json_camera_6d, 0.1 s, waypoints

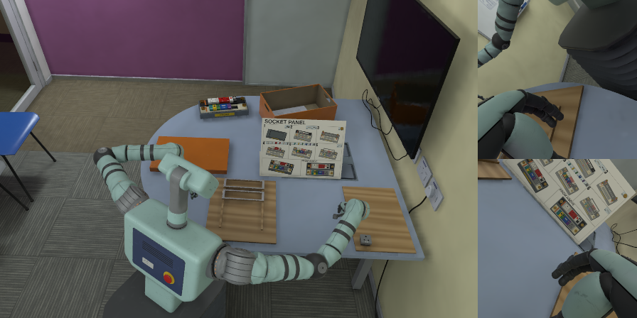R 450 256 1668, -2 73 69, 6 -69 73, 56, tips 13 5 104, 20 74 106, 5 74 105. L -227 151 1720, -1 73 68, -72 -48 50, 54, tips 13 -6 104, 20 -72 106, 5 -73 105. Base. Camera 1419, 2 -73 -68
{"right": {"position": [0.450, 0.256, 1.668], "rotation": [-0.998, -0.053, 0.034, 0.062, -0.686, 0.725], "gripper": 0.056, "thumb": [0.013, 0.005, 0.104], "index": [0.020, 0.074, 0.106], "middle": [0.005, 0.074, 0.105]}, "left": {"position": [-0.227, 0.151, 1.720], "rotation": [-0.698, 0.481, -0.530, -0.716, -0.484, 0.503], "gripper": 0.054, "thumb": [0.013, -0.006, 0.104], "index": [0.020, -0.072, 0.106], "middle": [0.005, -0.073, 0.105]}, "base": [0.000, 0.000, 0.000]}

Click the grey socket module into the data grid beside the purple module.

{"right": {"position": [0.450, 0.256, 1.668], "rotation": [-0.998, -0.053, 0.044, 0.069, -0.685, 0.725], "gripper": 0.057, "thumb": [0.012, 0.003, 0.104], "index": [0.020, 0.074, 0.105], "middle": [0.005, 0.074, 0.105]}, "left": {"position": [-0.226, 0.151, 1.720], "rotation": [-0.698, 0.482, -0.530, -0.716, -0.482, 0.504], "gripper": 0.053, "thumb": [0.013, -0.006, 0.104], "index": [0.020, -0.073, 0.106], "middle": [0.006, -0.073, 0.105]}, "base": [0.011, -0.046, -0.012]}
